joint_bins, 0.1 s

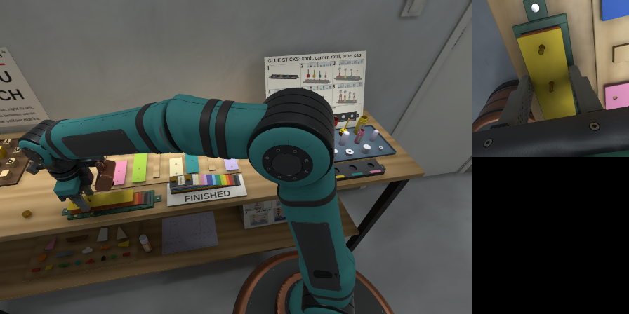R joints -59 15 95 0 69 153, 442 630 826, 0 0 -100, 100 -8 0, 44. Camera -89 344 1448, 67 -21 -71, -27 -96 2

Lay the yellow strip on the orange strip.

128 128 129 128 127 128 90
